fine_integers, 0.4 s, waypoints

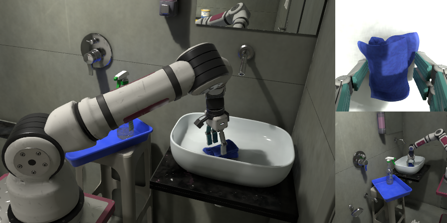R 856 -340 793, 12 -15 -98, 78 63 -1, 70. Camera -118 -404 1382, 87 24 -43, 29 -96 5
85558,-33988,79315,12727,26778,-1315,6966

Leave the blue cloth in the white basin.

85065,-33545,82603,12732,26778,-1323,6966
